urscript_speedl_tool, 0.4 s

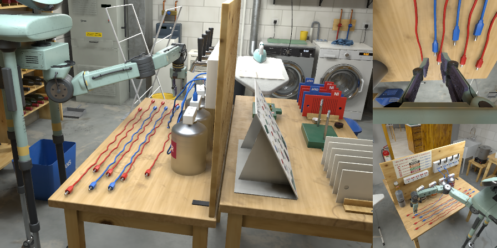R -27 563 1941, 2 99 12, -97 0 22, 27. Base. Camera 1458, 1 36 93, 100 -3 0

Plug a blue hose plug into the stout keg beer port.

speedl(in_tool([0.053, 0.005, 0.103, 0.02, 0.16, 0.05]), a=5)
rq_move(197)
set_base([0.000, 0.000, 0.000])
